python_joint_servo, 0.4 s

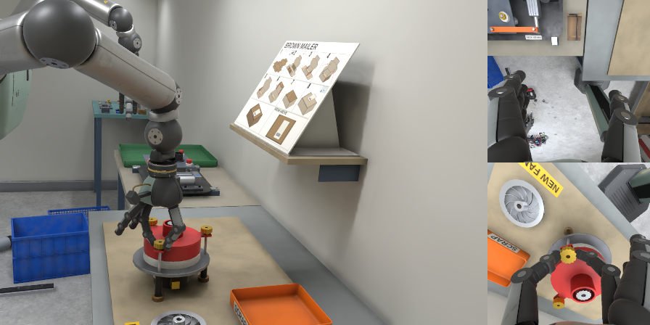R joints 113 55 -128 116 -68 3 10, 459 -309 153, 0 0 -100, -75 67 0, 20, tips 0 -20 145, 23 94 136, 0 17 146, -23 94 136. L joints -8 132 7 126 -60 30 -129, 398 391 323, 0 0 -100, 0 -100 0, 126, tips 0 76 145, 23 -74 147, 0 -74 147, -23 -74 147. Torso joints 837. Base. Camera 372 -1280 572, 25 94 -23, 97 -24 8
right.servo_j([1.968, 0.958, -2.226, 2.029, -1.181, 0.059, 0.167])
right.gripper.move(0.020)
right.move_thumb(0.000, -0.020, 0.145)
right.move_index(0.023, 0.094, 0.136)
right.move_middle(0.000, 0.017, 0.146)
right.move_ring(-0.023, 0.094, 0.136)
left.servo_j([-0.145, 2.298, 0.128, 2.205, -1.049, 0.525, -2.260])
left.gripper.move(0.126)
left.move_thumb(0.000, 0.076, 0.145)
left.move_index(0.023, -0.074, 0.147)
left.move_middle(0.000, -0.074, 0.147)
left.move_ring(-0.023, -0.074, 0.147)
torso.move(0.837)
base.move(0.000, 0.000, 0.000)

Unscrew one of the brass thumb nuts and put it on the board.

right.servo_j([1.977, 0.959, -2.233, 2.039, -1.178, 0.055, -0.715])
right.gripper.move(0.005)
right.move_thumb(0.000, -0.002, 0.137)
right.move_index(0.023, 0.089, 0.140)
right.move_middle(0.000, -0.008, 0.134)
right.move_ring(-0.023, 0.089, 0.140)
left.servo_j([-0.140, 2.297, 0.125, 2.206, -1.051, 0.526, -2.262])
